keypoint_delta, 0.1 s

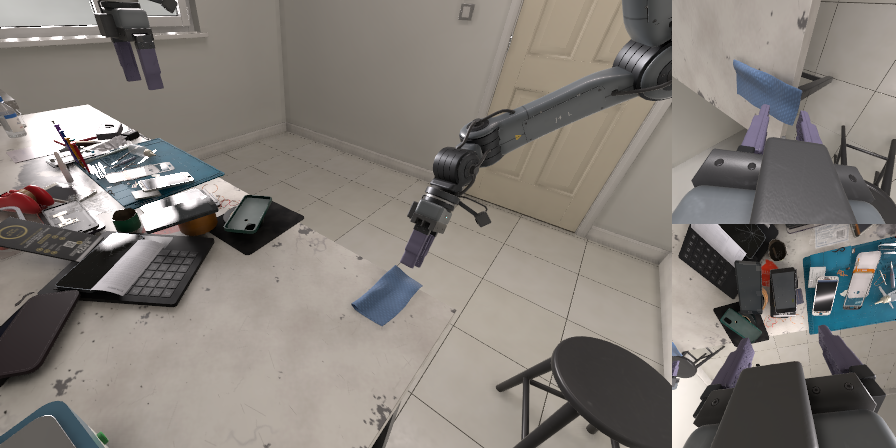R -403 151 711, 0 100 0, -76 0 65, 94. L 175 433 478, -35 83 -43, 53 55 64, 41. Base. Camera 1227, 2 59 81, 100 -4 0

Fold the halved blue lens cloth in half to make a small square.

R500500501500500500500500500 L515541519467476463478455476 B500500500
